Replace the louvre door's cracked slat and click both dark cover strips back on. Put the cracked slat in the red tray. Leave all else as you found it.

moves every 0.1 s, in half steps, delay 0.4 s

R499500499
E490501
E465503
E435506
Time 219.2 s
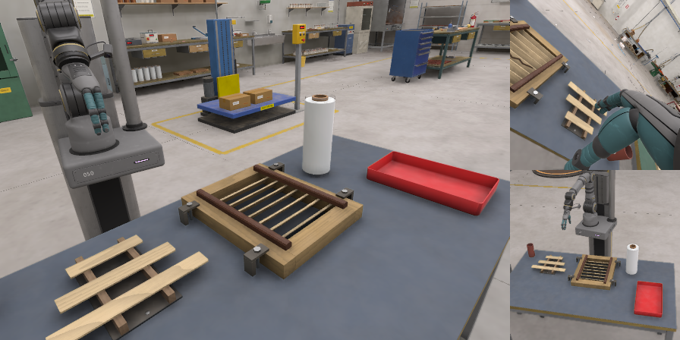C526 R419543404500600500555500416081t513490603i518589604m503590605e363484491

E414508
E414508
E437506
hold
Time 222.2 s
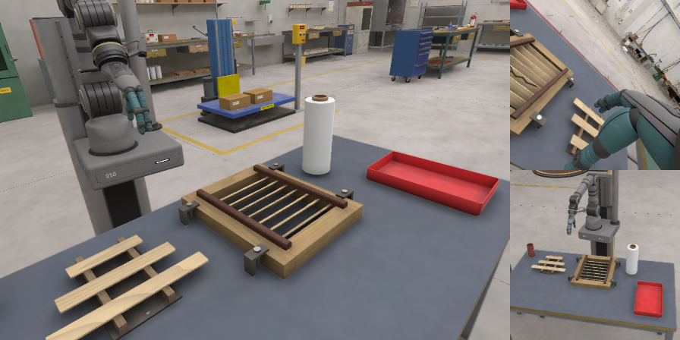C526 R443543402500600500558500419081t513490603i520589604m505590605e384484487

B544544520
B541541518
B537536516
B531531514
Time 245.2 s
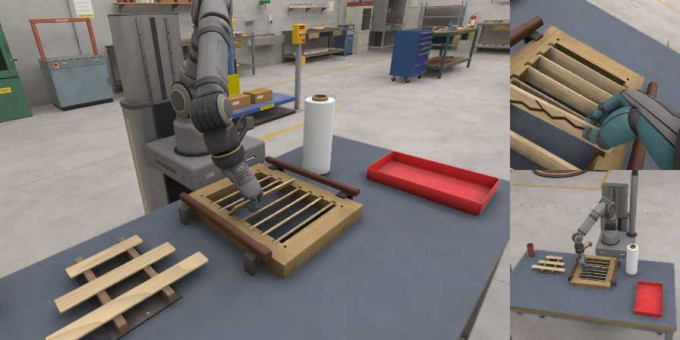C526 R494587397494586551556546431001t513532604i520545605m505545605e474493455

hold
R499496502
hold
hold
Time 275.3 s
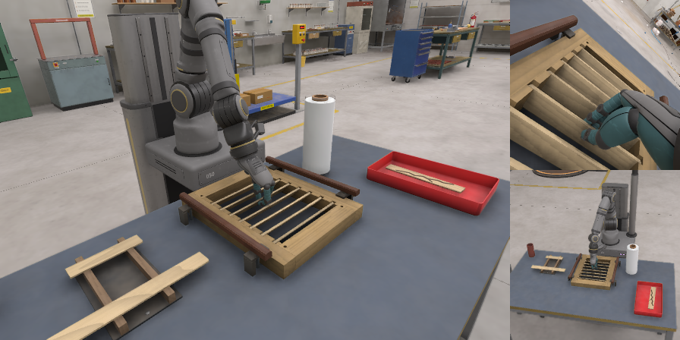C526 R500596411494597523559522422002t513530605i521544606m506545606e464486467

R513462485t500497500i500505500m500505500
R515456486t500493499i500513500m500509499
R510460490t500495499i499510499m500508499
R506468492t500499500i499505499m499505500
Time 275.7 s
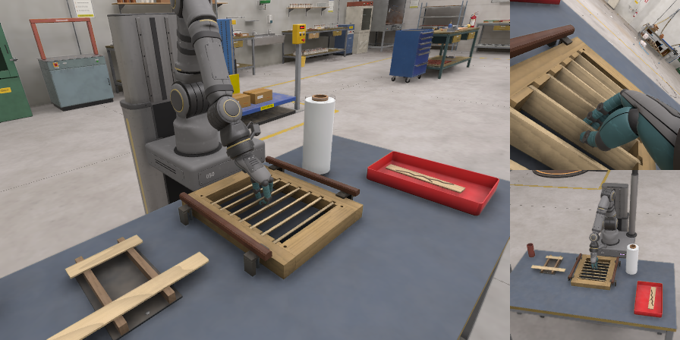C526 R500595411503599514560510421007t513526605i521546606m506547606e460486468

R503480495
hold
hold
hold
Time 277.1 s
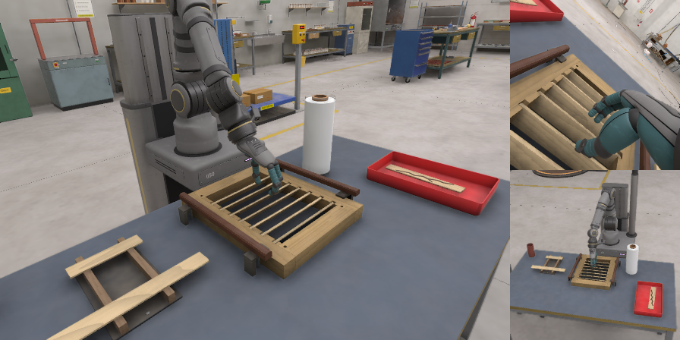C526 R502584408502599513568508427044t513511605i520568605m505568606e455484472

R476500474497456498500
R476498471497454498500
R474500470497454498500
R474500470497454498500
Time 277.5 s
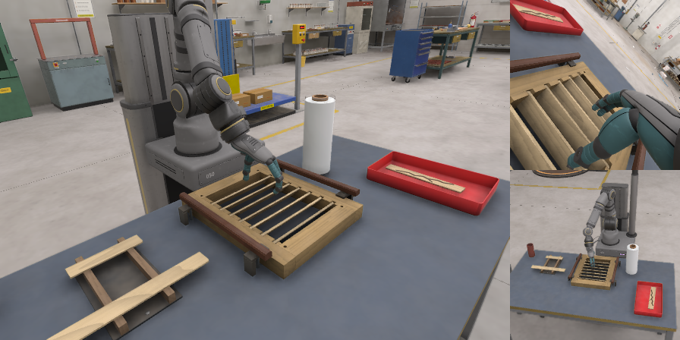C526 R500581406500599511584506447072t513497605i520582606m505582606e457485470

R473500472497454498500
R473500472497454498500
R473500472497454498500
R473500472497454498500
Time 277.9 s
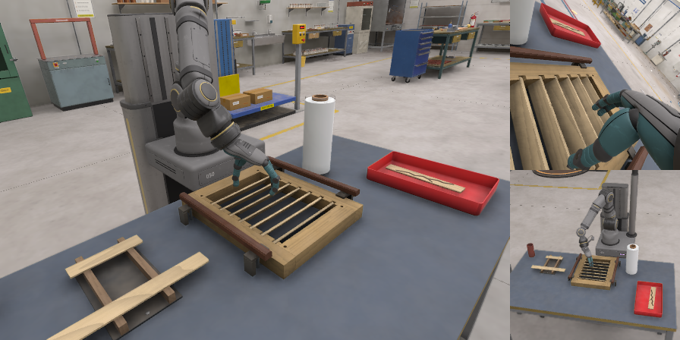C526 R496581401499600509596504472073t513497604i520582605m505582606e460487463

R473500472497454498500
R474500470497454498500
R474500470497454498500
R474500470497454498500
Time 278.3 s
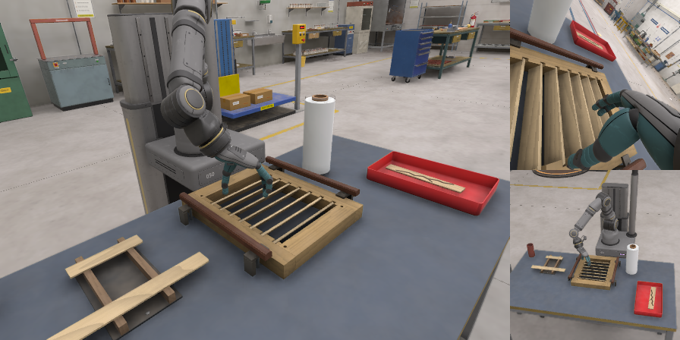C526 R491581396498600507600502500073t513497604i520582605m505582606e464490455

R473500472497454498500
R473500472497454498500
R475498473497456498500
R475500473497458498500
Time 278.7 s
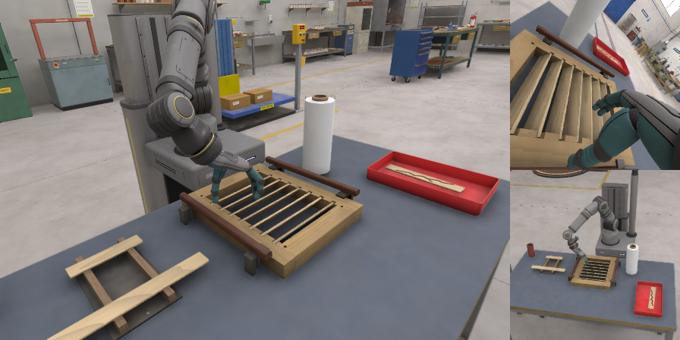C526 R487581392498600504597501525073t513497604i520582605m505582606e465495446

R479500478497466498500
R484500484498474499500
R491498492498486499500
hold
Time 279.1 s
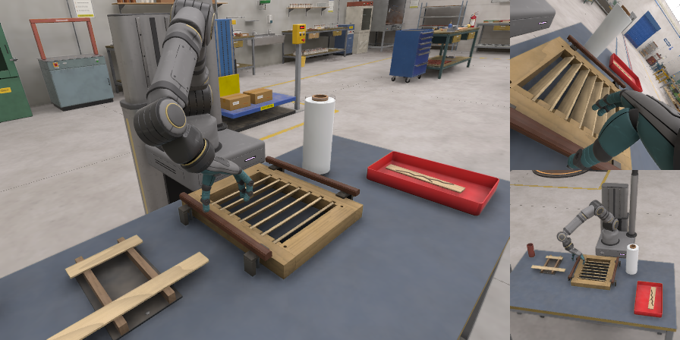C526 R482581386499600501584500554073t513497604i520582605m505582606e465500439

R501500498500498500500
R501500498
hold
hold
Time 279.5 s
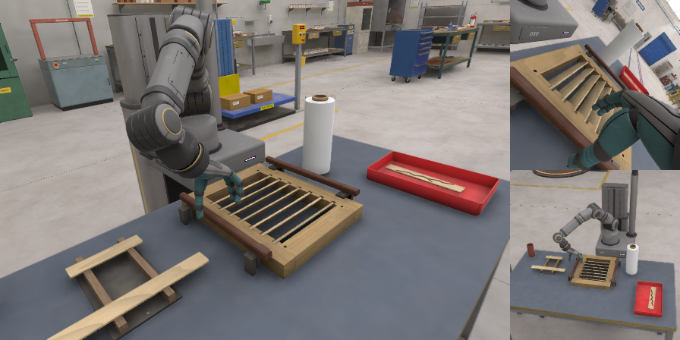C526 R479581383500600500574500568073t513497604i520582605m505582606e465504435

R500512500t500504501i500498500m500498500
R500526500500502500500t500510501i500492500m500492500
R501536498t500513500i500489500m500489500
R501536498i500489500m500489500
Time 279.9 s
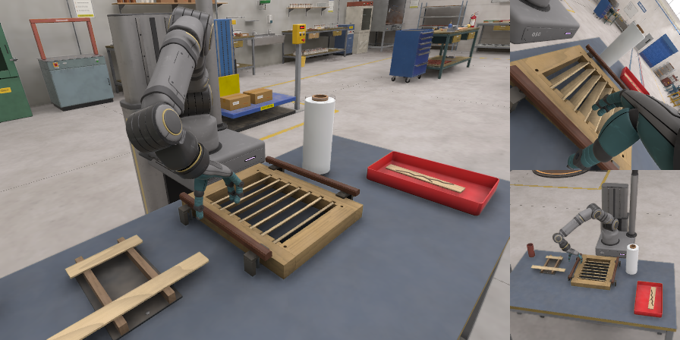C526 R479581383500600500573500568073t513497604i520582605m505582606e465505434

R501526498t500509500i500489500m500488500
R500518500t500510500i500488500m500488500
Rt500510500i500488500m500487500
R500504500t500509500i500487500m500487500
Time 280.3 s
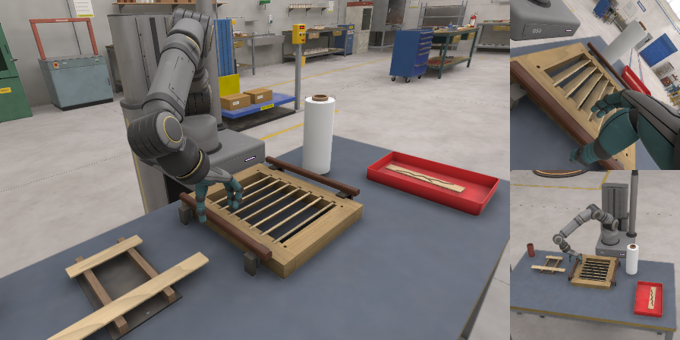C526 R479584383500600500573500568057t513505605i520574606m505575606e465506433

Rt500510500i500488500m500488500
R502498501t500511499i499493499m500493499
R505488503t500502499m500497499
R510478510t501505498i499496498m500496498
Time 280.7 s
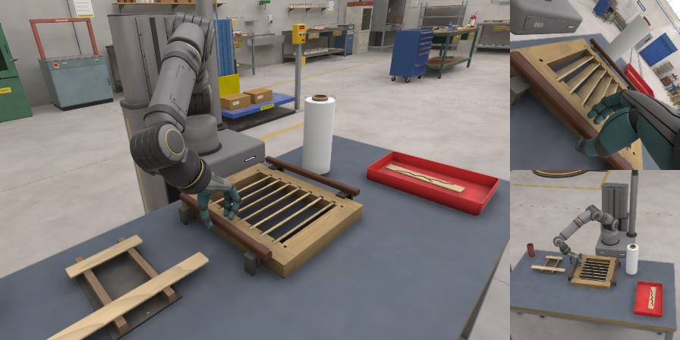C526 R479588382500600500573500568031t513517605i520560606m505560606e465507432

R523482523500498500500t501508497i499494498m500494497
R534494535500496500500t501510497
R539506539
R534510532500496500500
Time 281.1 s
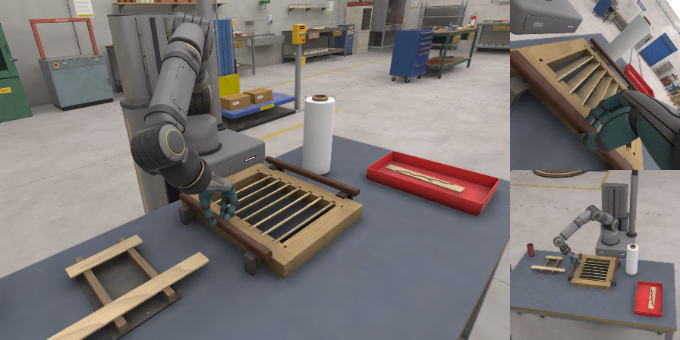C526 R479588383500600500573500568014t512524605i520551605m505551606e465507432

R523508520
hold
hold
hold
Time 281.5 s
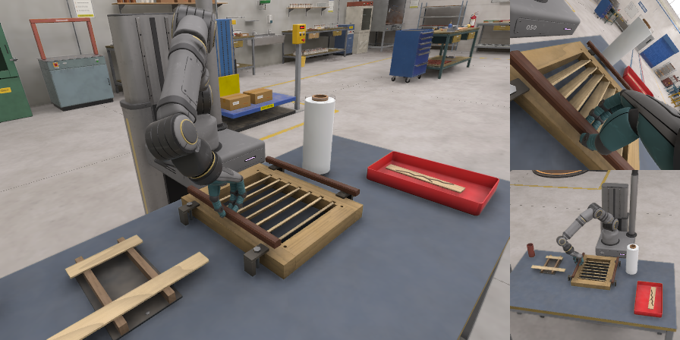C526 R484586388500600500572500569012t513524604i520549605m506549605e467503436

hold
R501506503502500501500
R502514504502498501500e511508495
R504514505
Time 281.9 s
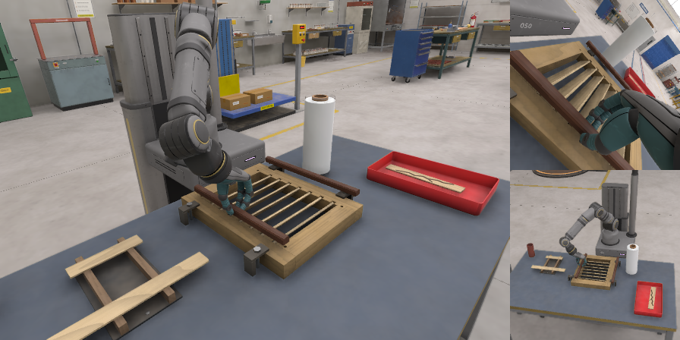C526 R487587390500600500572500570012t513524604i520549605m506549605e468502438

R507510504
R505504506
R505504506
R503504502
R500504500
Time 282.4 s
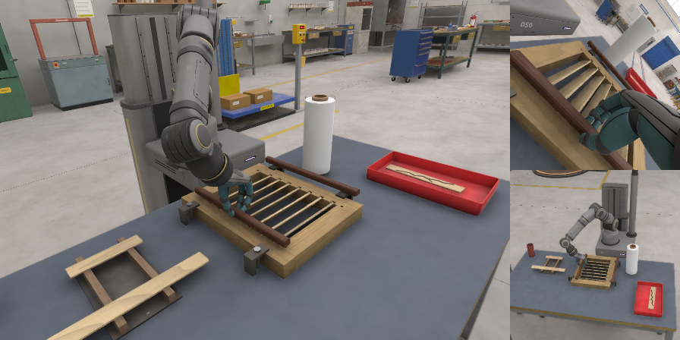C526 R487589391499600501571500570012t513524604i520549605m506549605e469503437

R498506499
R498506499
R500504500
R500502500
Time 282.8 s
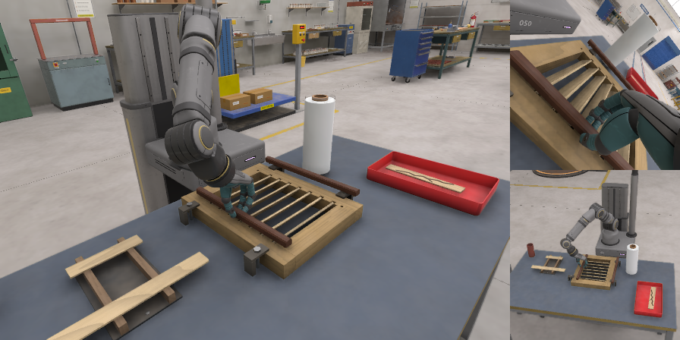C526 R488590392499600500571500570012t513524604i520549605m506549605e469503438

hold
hold
R500500500t500505499i500498500m500498500
Rt500499500i500499500m500499500
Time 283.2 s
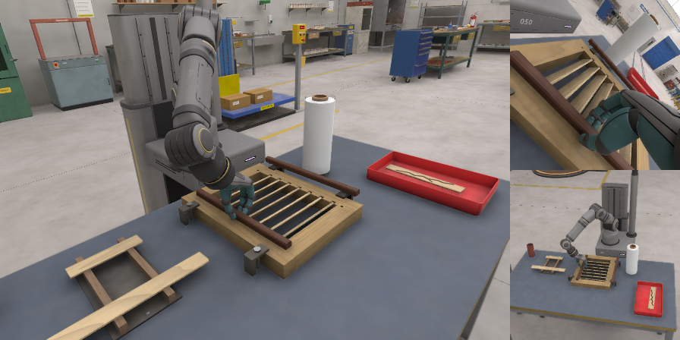C526 R488591392499600501571500570012t513524604i520549605m506549605e469503437

Ri500501500m500501500
R500500500t500499500i500502500m500502500
Rt500498500i500503500m500503500
R500496500t500497500i500503500m500503500
R498482499t500492500i500511500m500511500
R495468494t500487500i500516500m500516500
R482470483500502500500t500490500i500514500m500514500
R470480473498502499500t500495500
R470496470m499503500
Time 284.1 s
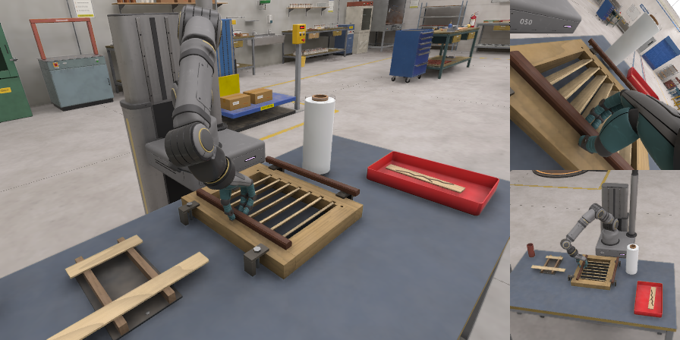C526 R488591392499600501571500570020t512520604i520553605m506553605e469503437

R474508475
R486518485
R493522493
R499526497
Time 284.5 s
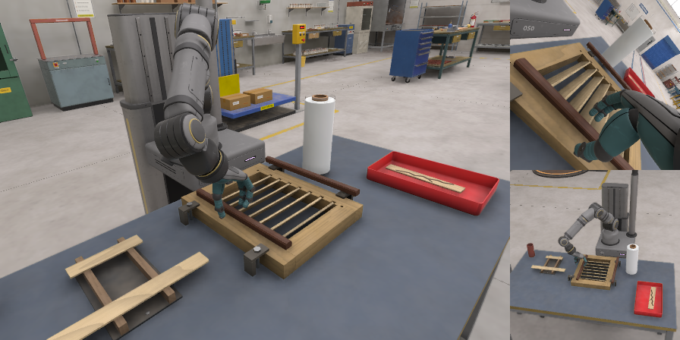C526 R484586388500600500572500570046t512510604i520568605m506568605e468503437

R499532497
R499532497
hold
hold
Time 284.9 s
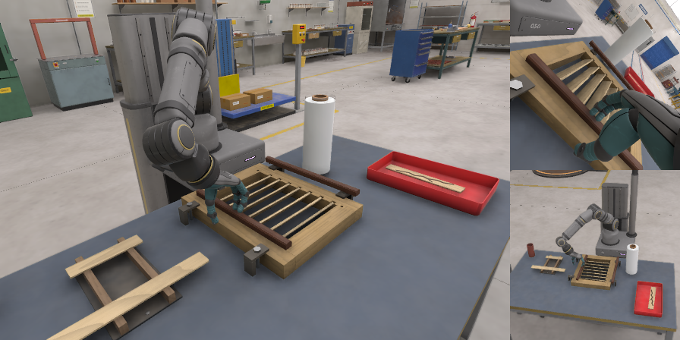C526 R482588386501600500572499570047t512510604i520569605m505569605e467505434

R499508497t501498500i500503501m501503502
R498488499t501492500i500510501m501510502
R505466503t500487500i500517500m501517501
R516450516i500512500m500519500
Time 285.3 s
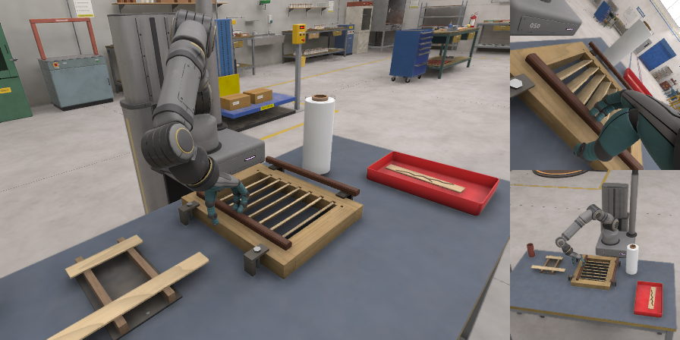C526 R482588386502600502571497570046t512510604i520568604m505568604e466506433

R537456535i500504500m500507499
R558476557m499499500
R574490572i500498500m500496500e519464554
R585496582
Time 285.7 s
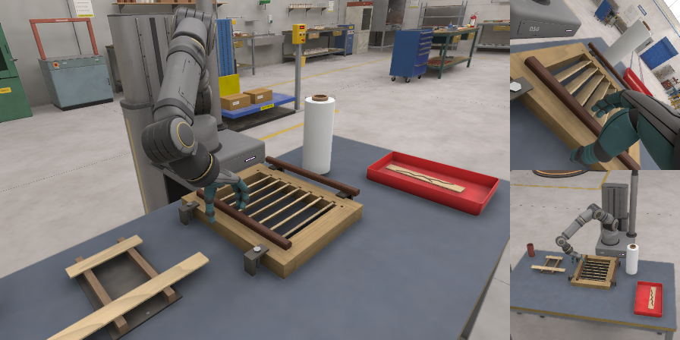C526 R482585386501600500572499570068t513501604i520581605m506581606e466505435

R587498586
R589500587m500499500
R589500587
R589500587
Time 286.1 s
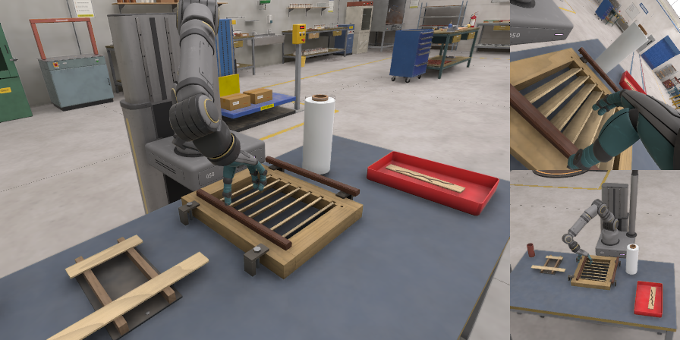C526 R493581396500600500572500570073t512496604i520582605m506583605e468498443

R589500587
R588500584
R581500580
R571500570
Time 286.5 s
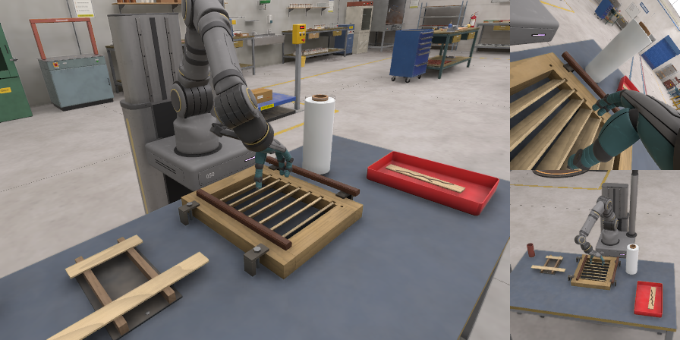C526 R508581412500600499572501570073t512496604i520582605m506582605e470493453

R555500554
R540498537
R523498520
hold
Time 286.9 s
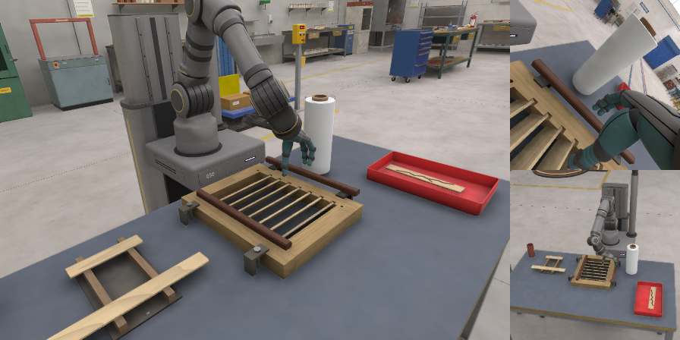C526 R524581426499600499572501570073t512496604i520582605m506582605e471490459

R502500501
hold
hold
hold
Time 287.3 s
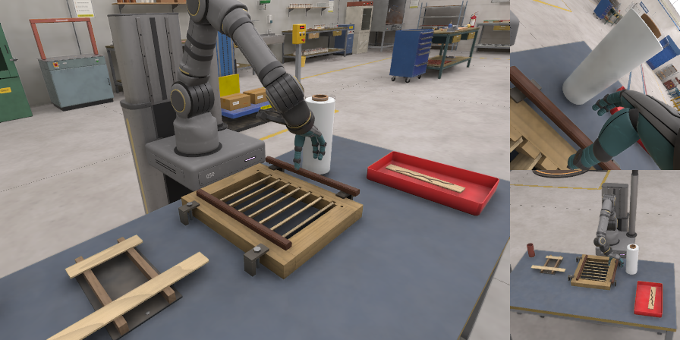C526 R530581433500600500572501570073t512496604i520582605m506582605e472490462

hold
R498500499
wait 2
R499512497t500507500i500494500m500494500
R499526497500498500500t500512500i500488500m500489500
R499534497t500513500i500488500m500488500
R499534497t500512500i500488500m500488500
R498526499t500512500i500488500m500488500
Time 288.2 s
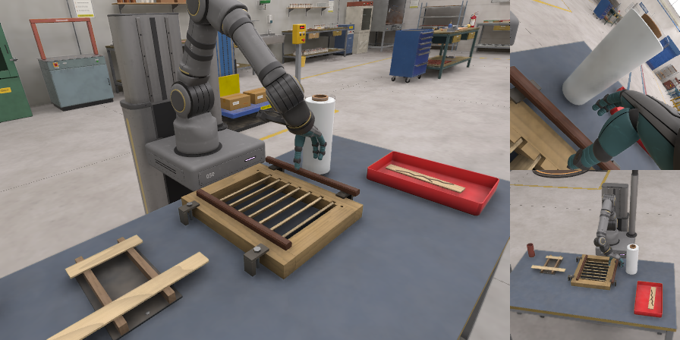C526 R530581433500600500572500570072t512497604i520581605m506582605e472490462

R500518500t500511500i500488500m500488500
R500510500t500510500i500488500m500488500
Rt500510500i500488500m500488500
Rt500510500i500494500m500494500
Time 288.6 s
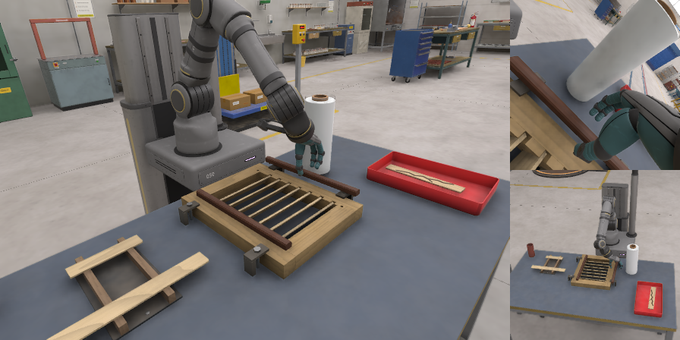C526 R530587433500600500571500570043t512511604i520566605m506567605e474491459

R498498499t500506500i500495500m500494500
R496488495t501500499i500498499m500498499
R489478488t501503498i499495498m499496498
R476482474t501508497i499494498m499495497
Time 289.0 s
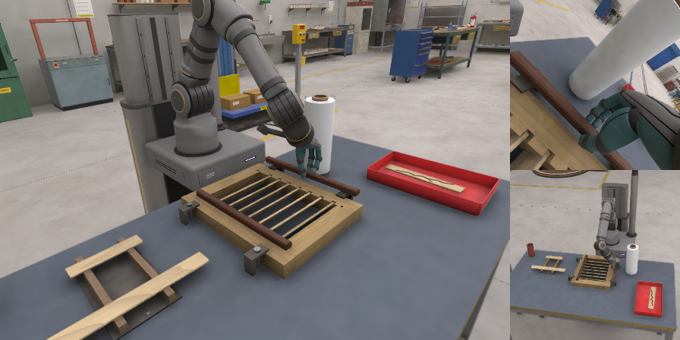C526 R530588433500600500571500570016t512524605i520552606m506552606e475492459

R463494465t501511497
R461506461502502501500
R466510468
R479508478i499495498
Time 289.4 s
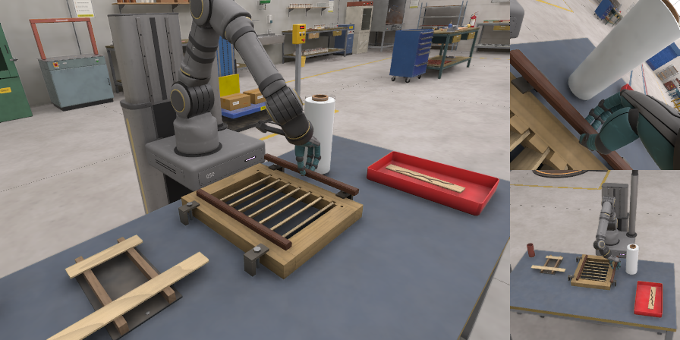C526 R529586432500600500571500570014t513524604i520550605m505550605e474492459

hold
hold
hold
R499506497
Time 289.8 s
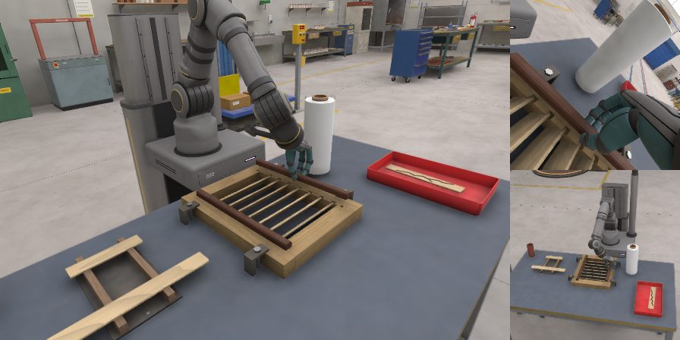C526 R523587426500600500572500570012t512525604i520550605m505550605e473492457

R499512497502500501500e515506496
R498514496e513508495
R496510495502502501500
R495504494
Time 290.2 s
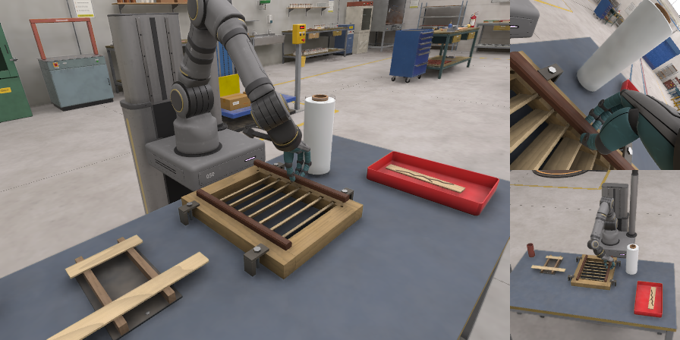C526 R522587425499600500572500570012t512525604i520549605m505550605e473492456

R495502494
R498504496
R500506500
R502506501
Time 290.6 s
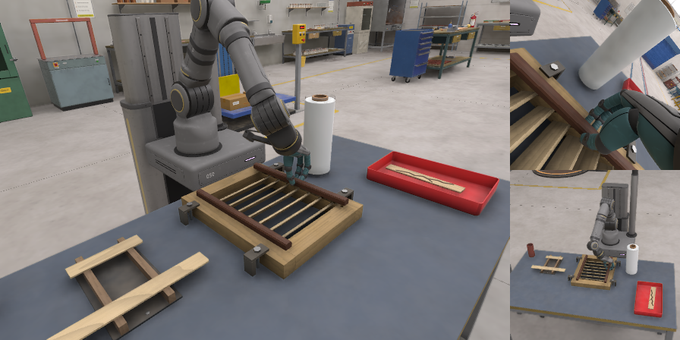C526 R522590424499600501572500569012t512525604i520549605m505550605e475493455

R500506500
hold
R500504500
hold
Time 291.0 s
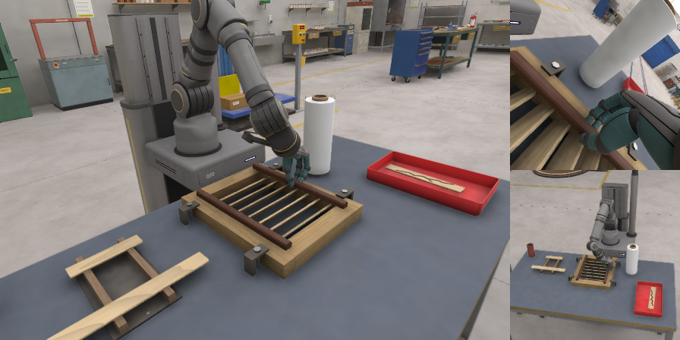C526 R521590424499600501572500569012t512525604i520549605m505550605e475494455

hold
R500490500
R500480500
R502480504498500499500
R505488506497502498500
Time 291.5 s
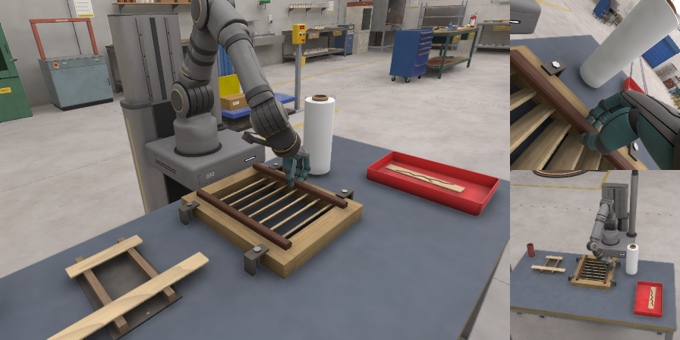C526 R522591424499600501572500569012t512525604i520549605m505550604e475494455

R505496506
hold
hold
hold
